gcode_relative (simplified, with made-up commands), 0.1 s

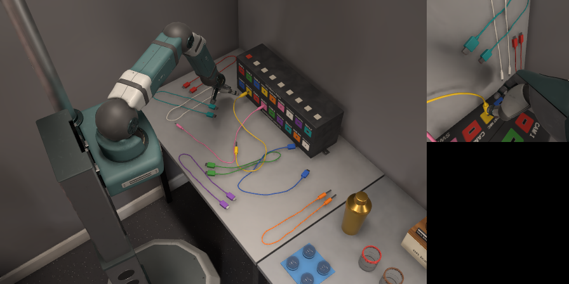R 602 345 81, 72 -23 -66, -12 89 -44, 11, tips 15 29 124, 15 65 125, 6 44 75. Base. Camera -37 -884 1497, 24 57 -78, 89 -46 -6

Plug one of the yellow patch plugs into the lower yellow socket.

G91 G1 X2.0 Y-0.3 Z-3.0 A0.0 B0.0 C0.0 S10.8
